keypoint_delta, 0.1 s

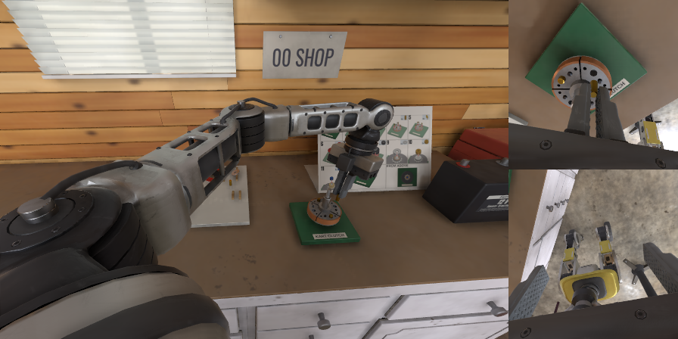R 285 15 15, 0 100 0, 64 0 -77, 110. L 234 334 404, -13 99 -8, 55 0 -83, 8. Base. Head 50 33. Camera 448, 0 54 84, 100 0 0

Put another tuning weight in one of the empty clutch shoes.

R500500500 L500517501496500506504500493 B500500500
